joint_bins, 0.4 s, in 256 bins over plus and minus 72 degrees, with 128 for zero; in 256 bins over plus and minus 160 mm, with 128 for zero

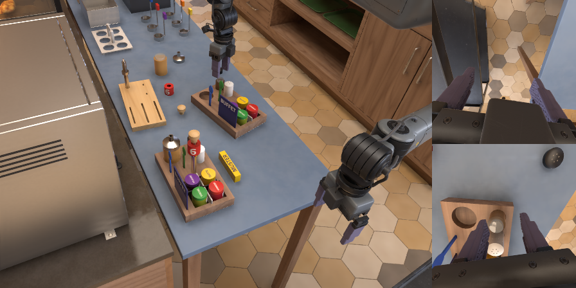R joints 53 80 -113 111 -33 -24 -14, 217 -433 99, 0 0 -100, -84 -54 0, 52. L joints -29 -5 10 129 4 -99 -15, 255 298 179, 0 0 -100, 0 -100 0, 94. Torso joints 627. Base. Camera 698 591 851, -30 -64 -71, -92 38 5

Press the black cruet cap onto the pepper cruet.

122 142 127 116 139 146 108 140 128 128 128 128 128 128 128 255 128 128 128 128
